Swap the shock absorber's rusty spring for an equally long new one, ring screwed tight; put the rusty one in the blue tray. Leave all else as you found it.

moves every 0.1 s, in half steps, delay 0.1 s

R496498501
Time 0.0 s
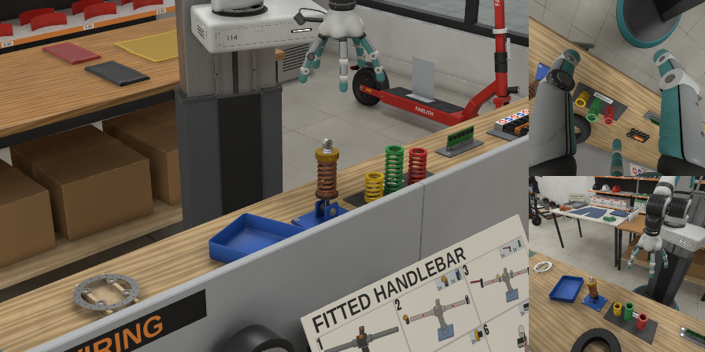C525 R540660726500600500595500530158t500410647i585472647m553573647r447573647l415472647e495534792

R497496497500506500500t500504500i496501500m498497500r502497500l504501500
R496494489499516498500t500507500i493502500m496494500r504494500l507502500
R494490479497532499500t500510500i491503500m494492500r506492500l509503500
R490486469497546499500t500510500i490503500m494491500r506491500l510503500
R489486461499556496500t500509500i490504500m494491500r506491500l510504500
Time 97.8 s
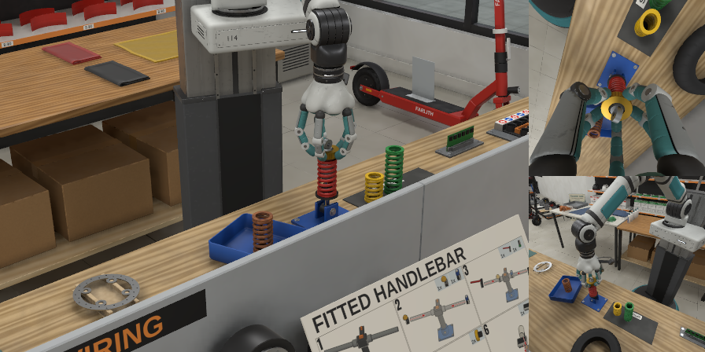C525 R528679660500600500514500401039t500472647i526492646m516522647r483522646l473492647e502565745

R497498503500606500500
R497498503500606500500
R497496503500604500500
R497496503500604500500
R497498503500606500500i467510478m476472478r521471477
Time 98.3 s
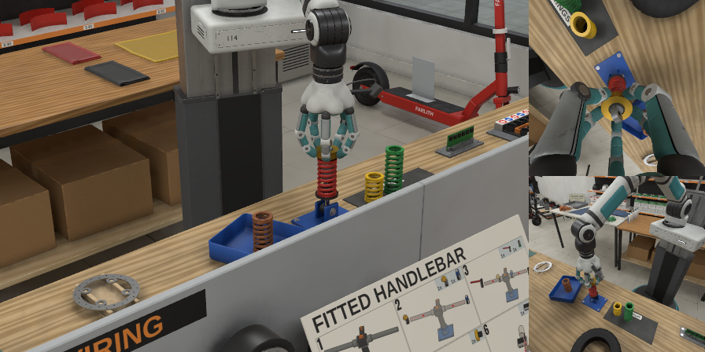C525 R528679660500600500424500435039t500472647i526492646m517522647r484522646l473492647e502566745

R497498503500606500500
R497496503500604500500
R497496503500604500500
R497498503500604500500
R497496503499578498500
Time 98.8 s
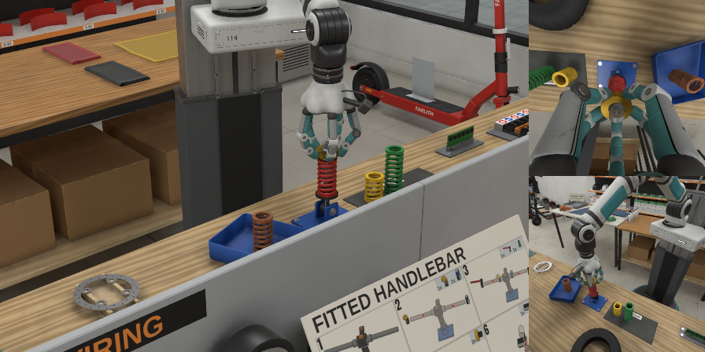C525 R528679660500600500404500528039t500472647i526492646m516522647r484522646l473492647e502566745

R497496503500536500500
R499496503500508500500
hold
Rt500525486i468510479m477473479r520473478l534508479
Rt500513495i483505492m488486492r511486492l518504492
R499496503500498500500t500499500i499500500m500499500r500500501l501500500
R499498503500496500500i501500500m500501500r500501500l499500500
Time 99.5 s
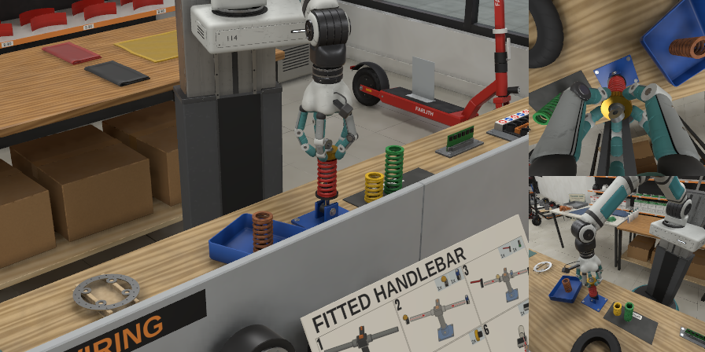C525 R528679660500600500420500560040t500472647i526492646m516522647r483522646l473492647e502565745

R499498503500494500500
R499498503500492500500t500500499i500500499m500500499r500500499l500500499
R499498503500490500500t500499499i500500499m500500499r499501499l499500499
R497498503500464500500t500496499i504498499m503504499r497504499l495499499
R497498503500426500500t500493500i507497500m505506500r496507500l493498500
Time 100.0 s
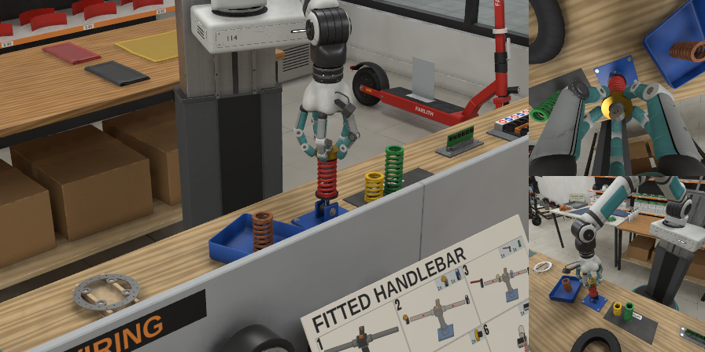C525 R528679660500600500417500555045t500469647i529491647m518524647r482524647l471491647e502566745

R498498501499404498500t500494500i507496499m504506500r497505500l494498500
R498498501499398498500t500497500i504498500m502503500l497498500
R496498501500396500500i501500500
R498498501500396500500t500501500
R498498501500396500500
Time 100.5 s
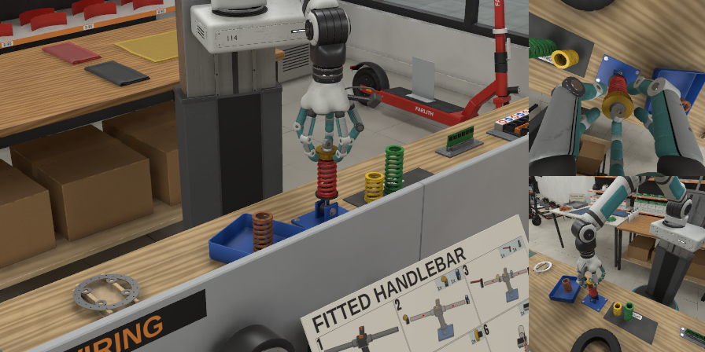C525 R528679660500600500404500473058t500463646i536488646m522530646r479529646l465489646e502565745

R498498501500396500500i499500500
R496498501500396500500
R497498503500398500500
R499498503500398500500
R498498501500396500500
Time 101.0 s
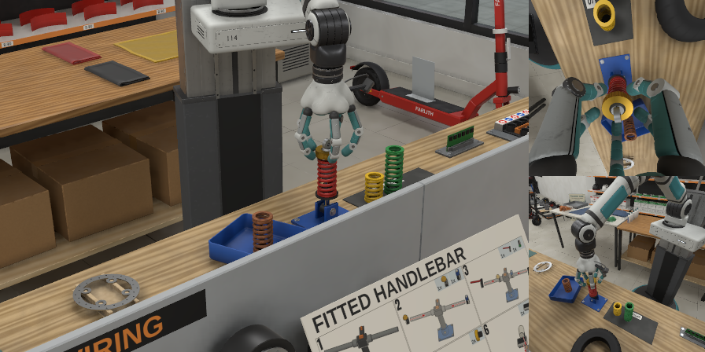C525 R528679660500600500469500405057t500464647i535489646m522530646r478529646l465489646e502566745

R498498501500396500500
R496498501499398498500
R496498501499398498500
R496496501500396500500
R499498503500396500500
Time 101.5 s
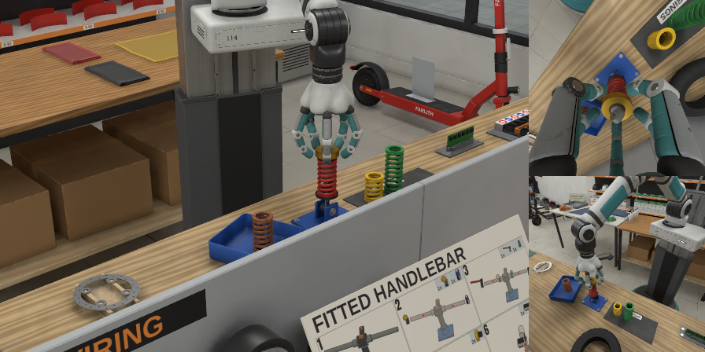C525 R528679660501600500569500428057t500464647i535489646m522530646r478529646l465489646e501566745

R499498503500396500500
R498498501498396501500
R498498501498398501500
R499498503500398500500
R499498503500396500500
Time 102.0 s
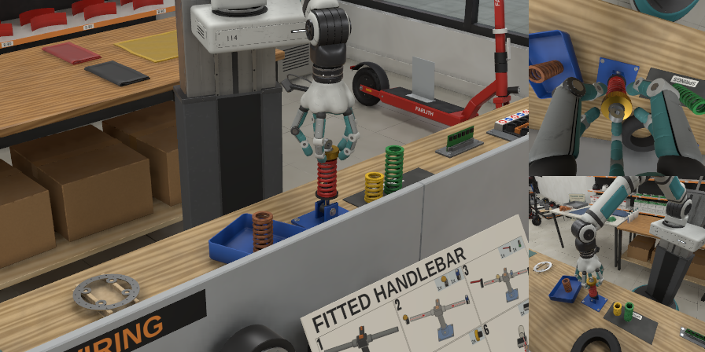C525 R528679660500600500600500508057t500464647i535489646m522530646r478529646l465489646e502565745

R496498501500396500500
R496498501500396500500
R496498501500398500500
R498498501500398500500
R499498503499396498500
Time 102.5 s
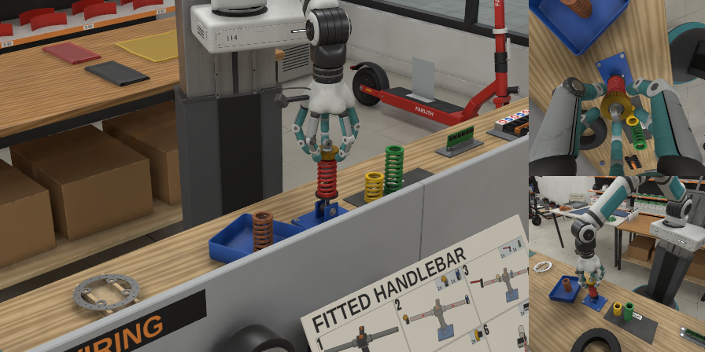C525 R528679660500600500549500587057t500464647i535489646m522530646r478529646l465489646e502566745

R499498503499412498500
R496496501500454500500
hold
hold
R499500503500500500500t500501500
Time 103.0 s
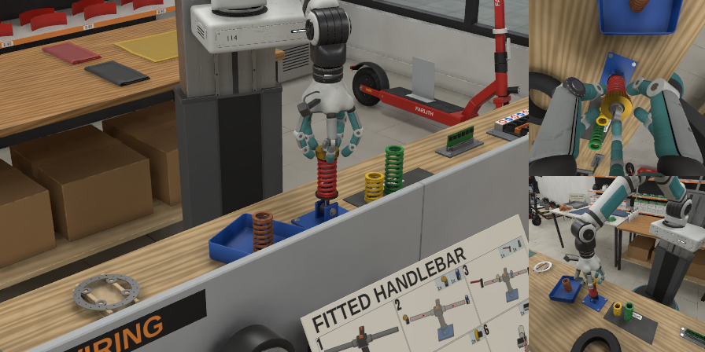C525 R528679660500600500491500600057t500464647i535489646m522530646r478529646l465489646e502566745

Rt500504500i496501500m498497500r502497500l504501500
Rt500505500m497496500r503497500
R496496501t500505500i496502500r503497500
Rt500505500i496502500m497496500r503497500l504502500
Rt500505500i496502500m497496500r502496500l504502500
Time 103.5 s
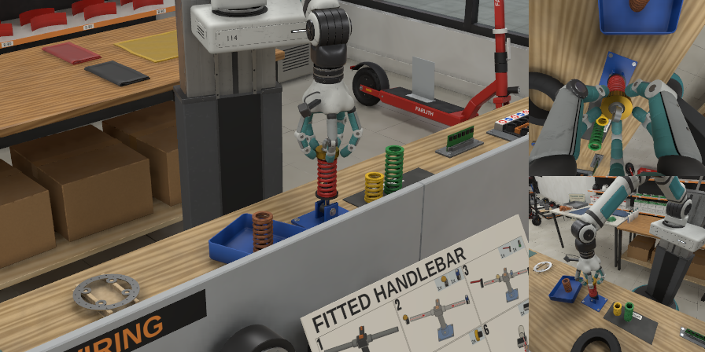C525 R528679660500600500491500600049t500468647i531490646m519527646r481527646l468489646e502566745

Rt500500499i496501500m497496500r502496500l504502500
Rt500499499i495501500m497496500r502496500l504501500
Rt500503499i497501499m498498499r502498499l503501499
Rt500514495i484505493m491487493r510487493l516505493
R498500501t500524489i473509483m484478484r517477484l527509484
Rt500527486i467511478m480473479r520472479l533511479
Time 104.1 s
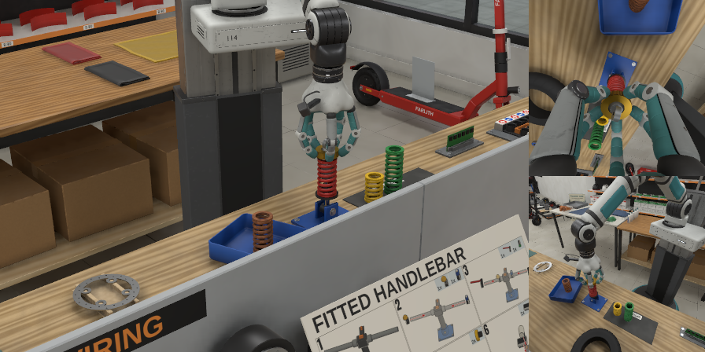C525 R528679660500600500491500600042t500470646i528491647m516523646r483523646l472491647e502566745

R499498503499502498500
R497498503500536500500i468509480
R497498503500578500500r518472480
R497498503500600500500m481473480
R497498503500606500500
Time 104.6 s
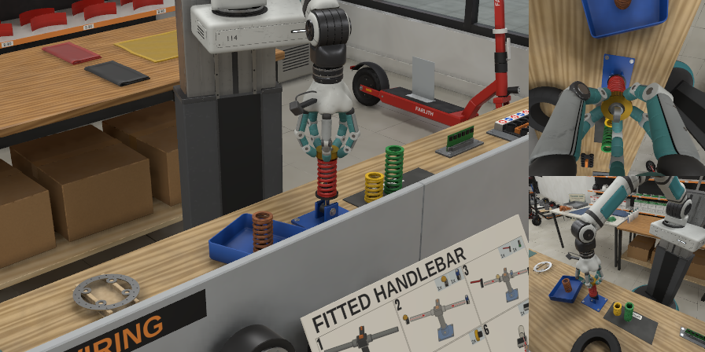C525 R528679660500600500519500598039t500472646i527492646m516522646r484523646l474492646e502565745

R499498503500606500500
R497498503500604500500
R497498503500604500500
R497498503502606499500
R497498503502606499500
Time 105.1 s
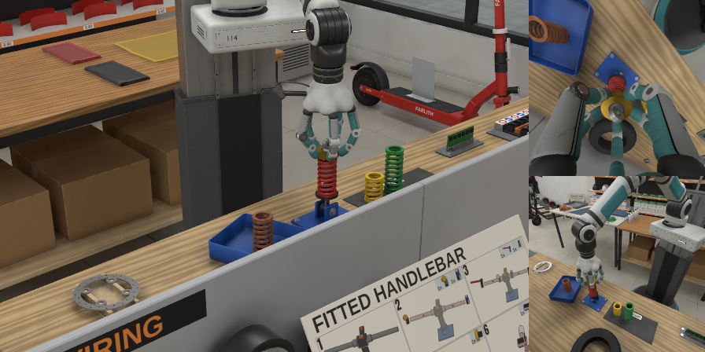C525 R528679660500600499593500537039t500472646i526493646m516522646r484523646l473491646e502565745

R497498503500606500500
R497498503500604500500
R497498503500604500500t500524487i468507480r518472480
R497498503500606500500
R497498503499606498500
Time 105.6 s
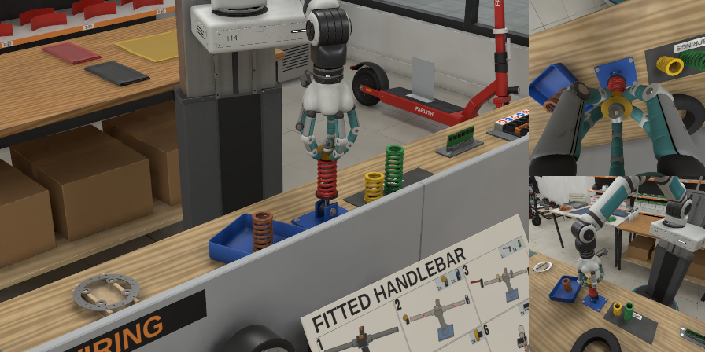C525 R528679660500600500582500442039t500472646i526493646m516522646r484523646l473492646e502566745

R497498503499604498500
R497498503502604499500
R497498503502606499500
R497498503500606500500
R497498503500604500500
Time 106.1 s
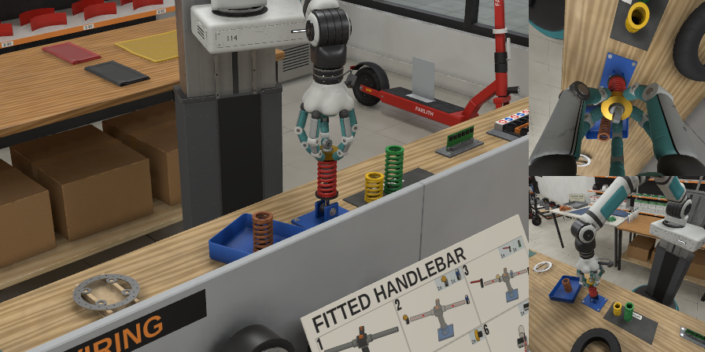C525 R528679660500600500496500400039t500472646i527492646m516522646r484523646l473492646e502566745

R497498503500604500500r517471480
R497498503499606498500
R497498503499606498500
R497498503500604500500
R497498503500604500500
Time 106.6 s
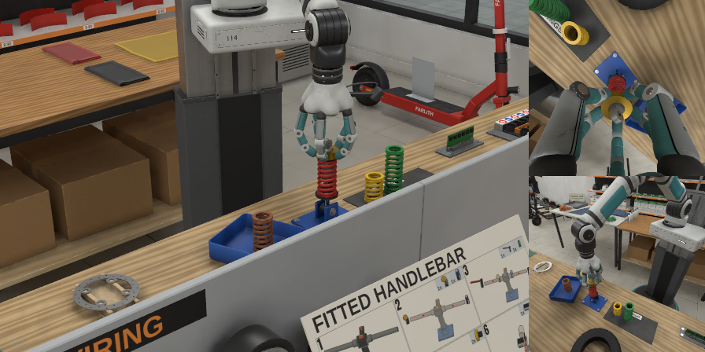C525 R528679660500600500414500449039t500472646i527492646m516522646r484523646l474492646e501566745

R499498503500606500500
R499498503500606500500
R499498503500604500500
R499498503500580500500
R499498503500540500500
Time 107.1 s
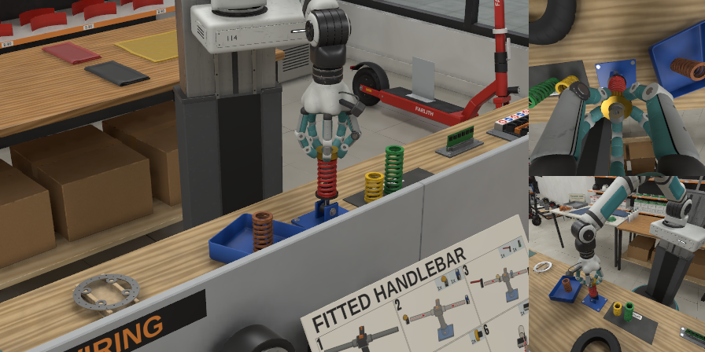C525 R528679660500600500411500545039t500472646i527492646m516522646r484523646l474492646e502566745

hold
hold
R499498503500498500500t500519491i475505486m486479486r513477486l524509486
Rt500507497i491502496m495492496r505492496l509503496
R499498503500496500500t500499500i500500501m500500501r500500501l500500501
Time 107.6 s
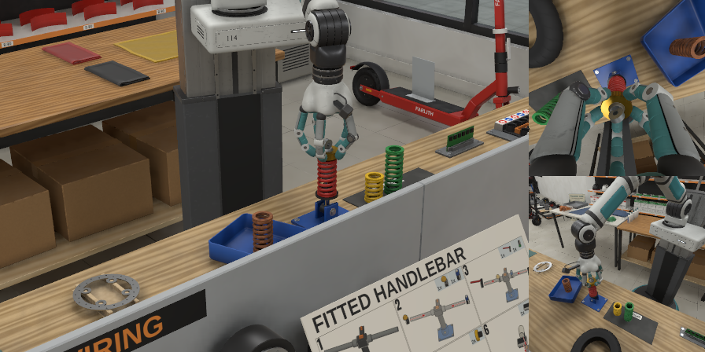C525 R528679660500600500420500559039t500472646i527492646m516522646r484523646l473491646e502566745

R499498503500494500500i501500500m500501500r500501500l499500500
R499498503500492500500t500499500
R499500503500482500500m500500499r500500499l499500499
R497498503500448500500t500498499i501499499m501501499r498502499l498500499
R496498501499414498500t500494500i505497500m504505500r496505500l494498500
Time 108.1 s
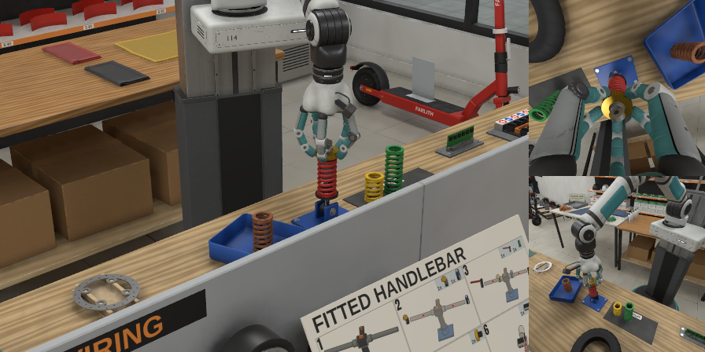C525 R528679660500600500415500553044t500470646i530492646m517524646r483524646l472491646e502566745

R498498501499400498500t500493500i505495500m505506500
R498498501500398500500t500495501m504504501r497504501
R498498501500396500500t500499500i502498500
R498498501500396500500
R496498501500398500500i500501500
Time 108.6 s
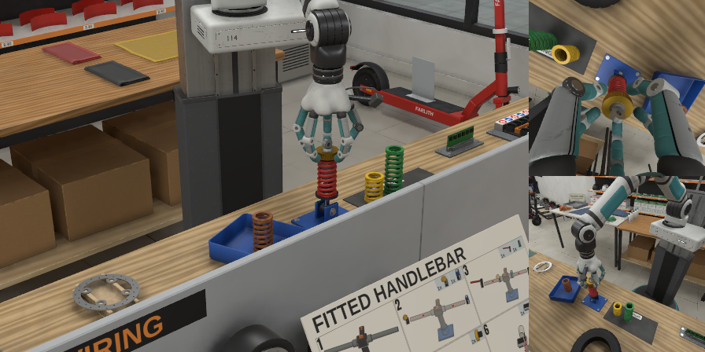C525 R528679660500600500406500466057t500463647i535488646m522529647r479529646l466489646e502566745

R497498503500398500500
R499498503500396500500
R498496501499396498500
R498498501499396498500
R496498501500396500500
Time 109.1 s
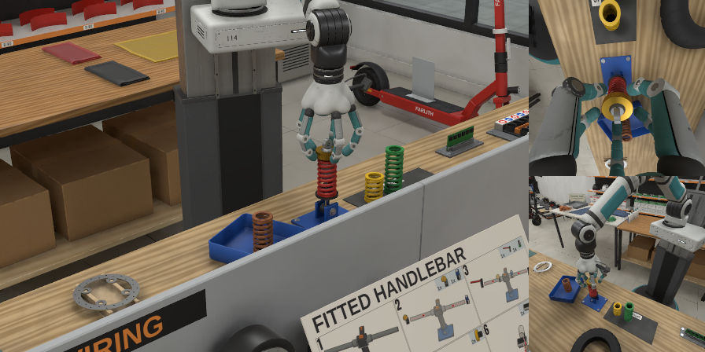C525 R528679660500600500476500403057t500464646i535489646m522530647r479529647l466489646e502566745

R496498501500398500500
R498498501500398500500
R499498503498396501500
R499498503498396501500
R498498501500396500500
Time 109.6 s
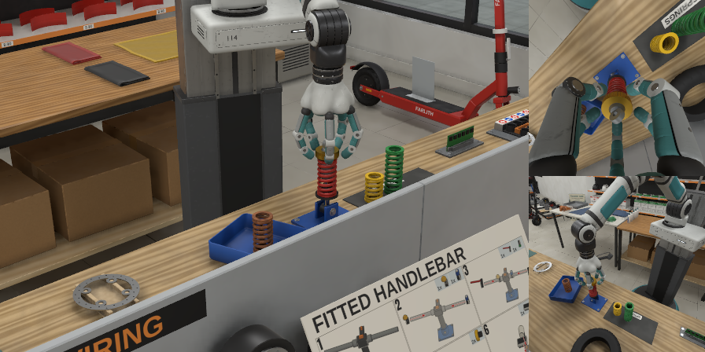C525 R528679660500600500568500427057t500464646i535489646m522530647r479529647l466489646e502566745

R496498501500398500500
R496498501500398500500
R498498501500396500500
R498498501500396500500
R499498503500398500500
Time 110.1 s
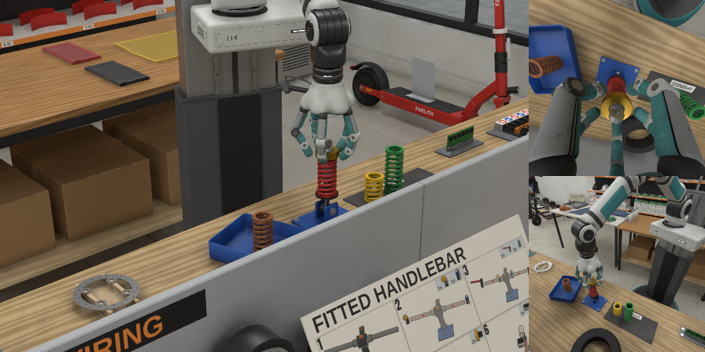C525 R528679660500600500599500516057t500464646i535489646m522530647r479529647l466489646e502566745

R497498503500398500500
R497498503500396500500
R496498501499396498500
R498498501499396498500
R498496501500398500500
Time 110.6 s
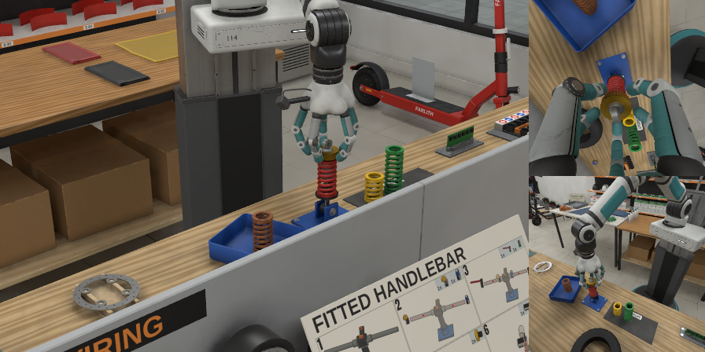C525 R528679660500600500542500591057t500464646i535489646m522530647r479529647l466489646e502566745

R498498501498428501500
R499498503500470500500
R497498503500494500500
hold
Rm499499500r500499500
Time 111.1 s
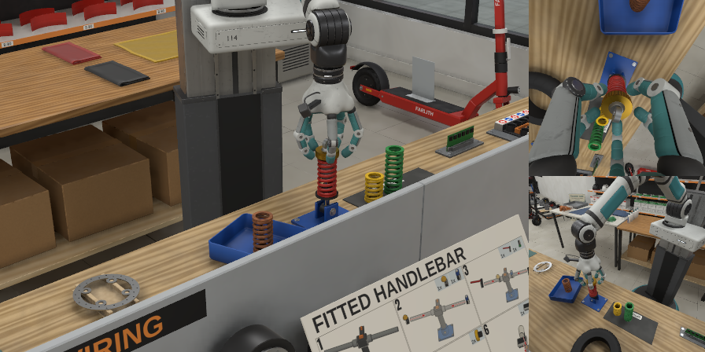C525 R528679660500600500490500600057t500464646i535489646m522530647r479529647l466489646e502566745

Rt500504500i497501500m497496500r502496500l503501500
Ri496501500l504501500
Rt500504500m497496500r503496500
Rt500504500i496501500m496496500r503496500l504501500
Rt500504500i496501500m497496500r503496500l504502500
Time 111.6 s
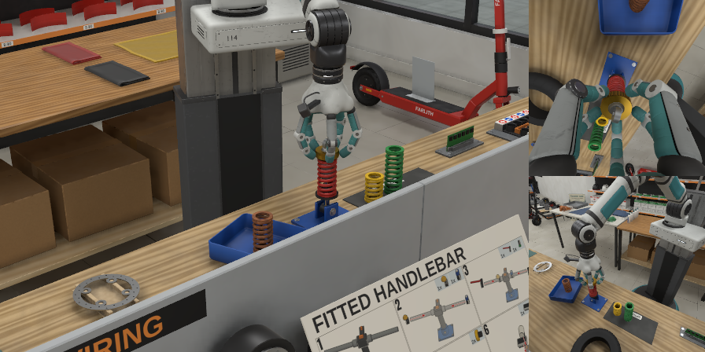C525 R528679660500600500491500600048t500468646i532490646m519526647r481526647l469490646e502566745

Rt500504500i496501500m497496500r503496500
Rt500499500i496501500m497495500r503496500l504502500
Rt500502499i498501499m498497498r502497498l502501499
Rt500512495i485505493m490486492r510486492l516505493
Rt500522489i473509484m483476482r517476483l527509484
Rt500526486i467511479m479472478r520472478l533511479
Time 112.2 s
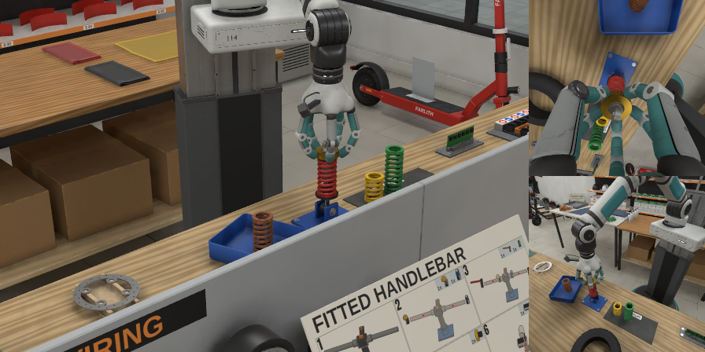C525 R528679660500600500491500600040t500470646i528491646m516522646r484522646l472491646e502566745

R498496501500502500500i468510480
R498496501500532500500i469509481l531511480
R498496501500574500500t500524487r519472479
R498496501499598498500
R496496501500604500500
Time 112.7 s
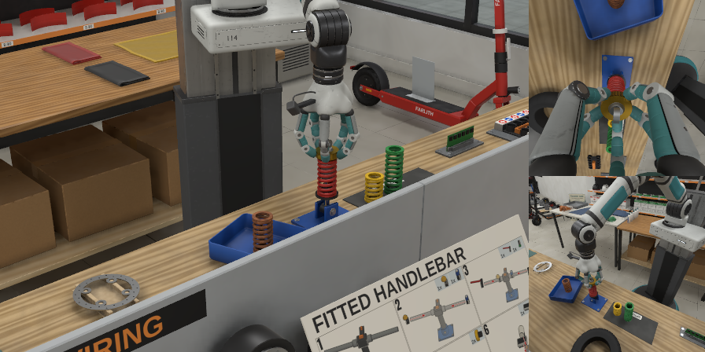C525 R528679660500600500527500596039t500472646i527492645m516521646r485522646l473491645e502566745

R496496501500604500500
R496496501500604500500
R496496501500606500500
R496496501500606500500
R496496501500606500500
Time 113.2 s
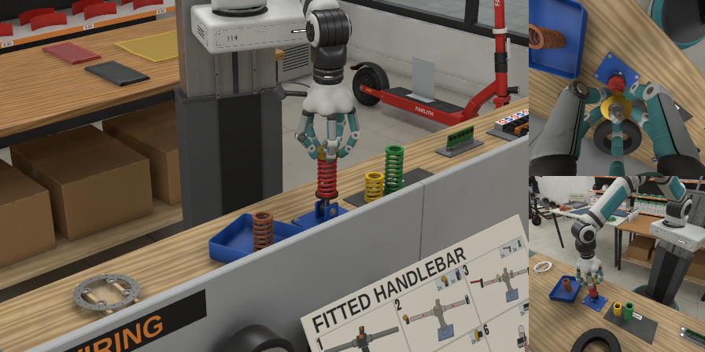C525 R529679660500600500596500530039t500472646i527492645m516521646r485522646l473491645e502566745

R497496503500606500500
R497496503500604500500
R495496504500604500500
R495496504500604500500i469508481r518471479
R495496504500606500500
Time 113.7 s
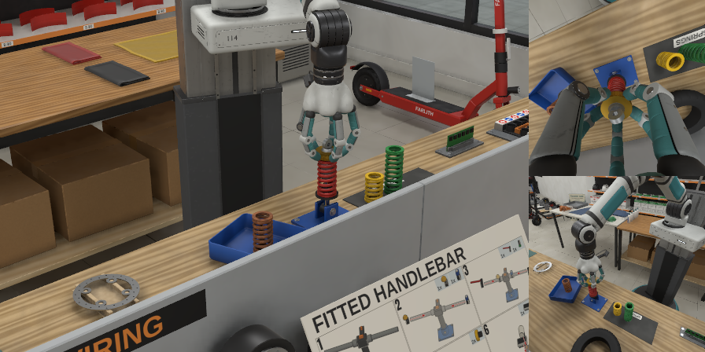C525 R529679660500600500577500436039t500472646i527492645m516522646r485522646l473491645e502566745

R495496504502606499500
R495496504501604497500
R498496505500604500500
R498496505500606500500
R498496505500606500500
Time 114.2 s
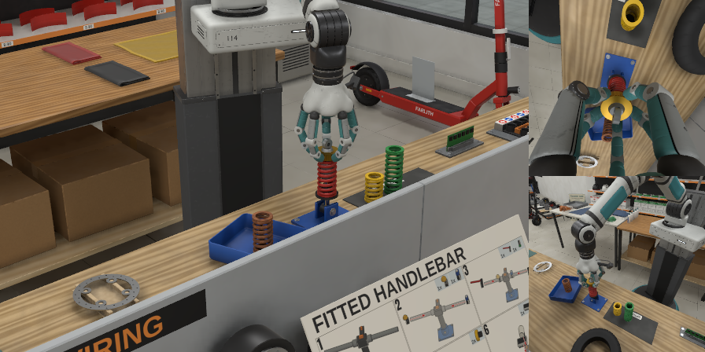C525 R528680660500600500488500401039t500472646i527492645m516522646r485522646l473491645e502566745

R498496505500604500500
R498496505502604499500
R498496505502606499500
R498496505500606500500i468507481r517471479
R500496504500604500500
